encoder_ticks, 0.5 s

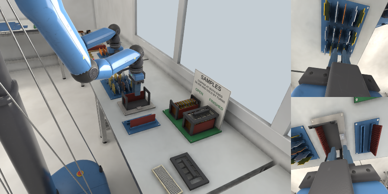R joints -32 16 75 0 -91 32, 465 28 917, 0 0 -100, 1 -100 0, 24. L joints 19 6 94 0 -100 -109, 452 344 946, 0 0 -100, -100 -1 0, 16. Torso joints 845. Base. Camera 122 -825 1478, 36 76 -54, 91 -41 2
1682,2230,2904,2050,1012,2411,24,2265,2117,3114,2049,910,812,16,845,0,0,2048

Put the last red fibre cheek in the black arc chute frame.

1830,2102,3062,2048,981,2263,24,2264,2117,3115,2048,910,812,16,845,0,0,2048
